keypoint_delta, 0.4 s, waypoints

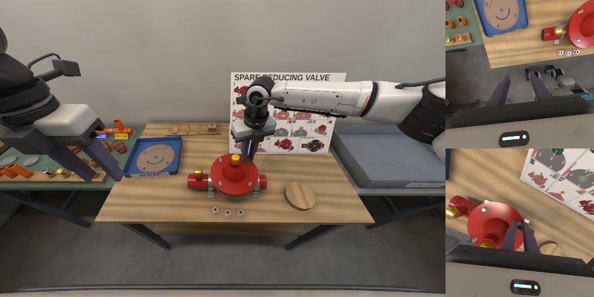R 93 438 349, 0 100 0, 95 0 30, 18. L -270 287 180, 0 100 0, 100 0 0, 55. Base. Head 0 48. Camera 565, 0 74 67, 100 0 0

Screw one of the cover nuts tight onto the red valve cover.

R500500499518500523480500479 L501500500500501500500501500 E499500
